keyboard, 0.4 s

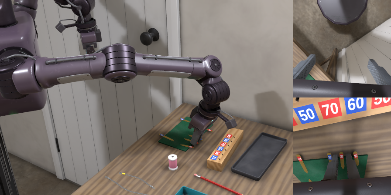R 111 788 1152, -27 94 21, -60 0 -80, 16. L -234 569 1344, 0 100 0, -23 0 97, 110. Camera 808, -3 47 88, 100 7 0

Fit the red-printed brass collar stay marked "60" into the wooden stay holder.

R> d1 f4
